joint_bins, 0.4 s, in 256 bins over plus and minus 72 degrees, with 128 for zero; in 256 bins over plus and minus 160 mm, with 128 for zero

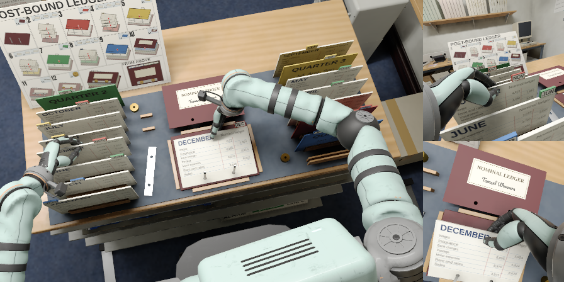R joints 60 27 -64 77 102 -92 115, 442 -8 50, -57 47 -67, 63 -27 -73, 12, tips 13 28 104, 17 52 105, 3 52 105. L joints -6 59 3 113 91 -47 35, 429 335 152, 19 -61 -77, -98 -8 -18, 0, tips 16 -45 97, 17 -55 106, 3 -54 106. Torso joints 377. Base. Camera 57 90 1132, 32 -8 -95, -21 -98 1

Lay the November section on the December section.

131 137 127 142 118 128 137 42 128 128 128 129 129 128 128 128 128 154 137 112 138 117 107 178 0 128 128 128 128 128 128 128 124 129 128 128 128 128
